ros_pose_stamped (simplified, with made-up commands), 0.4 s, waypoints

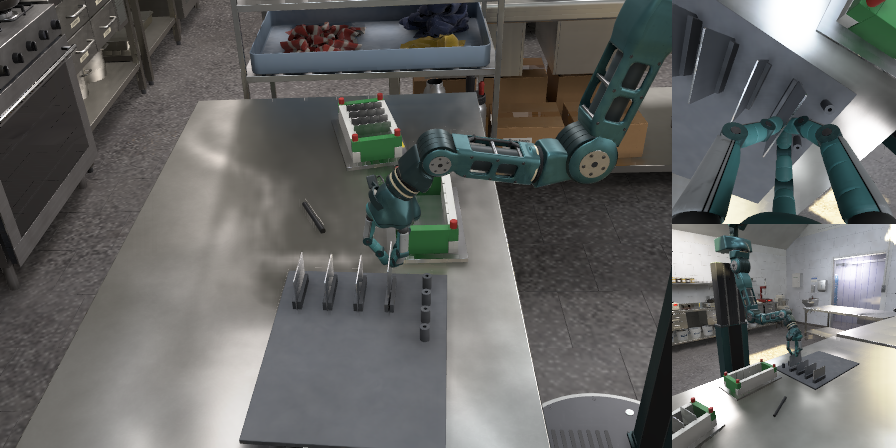R 520 54 108, 5 0 -100, -100 5 -5, 0, tips 0 -10 152, 6 3 151, -6 3 152. Base. Camera 490 1200 953, 9 -83 -55, -100 -7 -6
pose: {position: {x: 0.5204, y: 0.0538, z: 0.1079}, orientation: {x: -0.687, y: 0.726, z: -0.020, w: 0.018}}
gripper: {position: 0.0000}
thumb: {thumb_x: 0.0000, thumb_y: -0.0102, thumb_z: 0.1519}
index: {index_x: 0.0060, index_y: 0.0034, index_z: 0.1513}
middle: {middle_x: -0.0059, middle_y: 0.0034, middle_z: 0.1516}
base: {forward: 0.0000, left: 0.0000, turn_left: 0.000}

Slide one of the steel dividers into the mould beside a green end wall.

pose: {position: {x: 0.5207, y: 0.0538, z: 0.1651}, orientation: {x: -0.687, y: 0.726, z: -0.020, w: 0.017}}
thumb: {thumb_x: 0.0000, thumb_y: 0.0023, thumb_z: 0.1449}
index: {index_x: -0.0088, index_y: -0.0054, index_z: 0.1416}
middle: {middle_x: 0.0089, middle_y: -0.0049, middle_z: 0.1415}
